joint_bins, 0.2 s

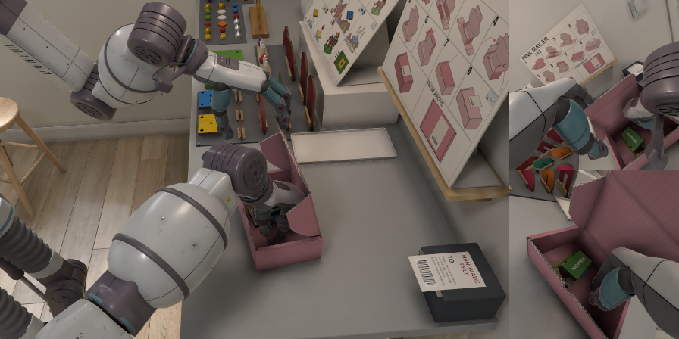R joints 42 31 -52 104 28 -72 24, 625 -58 27, -6 -12 -99, 88 47 -11, 0, tips 21 45 154, 24 73 157, 8 54 93. L joints 32 18 -34 129 -3 -98 38, 590 53 232, 21 3 -98, -98 -2 -21, 89, tips 21 -4 153, 29 -115 154, 6 -113 155. Torso joints 554. Base. Camera 554 -675 775, 3 74 -67, 100 -7 -2

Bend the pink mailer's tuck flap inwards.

128 128 128 128 128 128 128 25 128 128 128 128 128 128 128 128 128 113 135 119 137 103 149 138 187 128 128 128 128 129 128 128 128 128 128 128 128 128
